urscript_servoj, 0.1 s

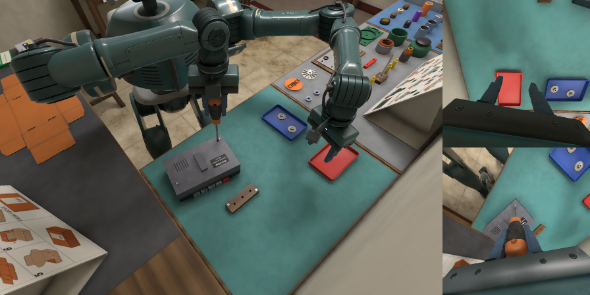R joints 122 5 -90 94 -60 93 -67, 343 55 210, 4 -5 -100, 40 92 -3, 32. L joints 105 50 -98 88 -81 94 -48, 508 286 112, 0 0 -100, -100 -8 0, 55. Torso joints 265. Base. Camera 756 -77 676, -53 18 -83, 39 92 -5
servoj([2.1343, 0.0825, -1.5738, 1.6375, -1.0527, 1.6264, -1.1761]) # right
rq_move(182) # right
servoj([1.8337, 0.8669, -1.7027, 1.5277, -1.4080, 1.6475, -0.8313]) # left
rq_move(126) # left
set_torso([0.265])
set_base([0.000, 0.000, 0.0000])

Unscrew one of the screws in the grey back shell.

servoj([2.0593, 0.1158, -1.4920, 1.6885, -1.1449, 1.6291, -1.6391]) # right
rq_move(254) # right
servoj([1.8340, 0.8662, -1.7026, 1.5261, -1.4078, 1.6481, -0.8321]) # left
set_base([0.000, 0.000, 0.0001])
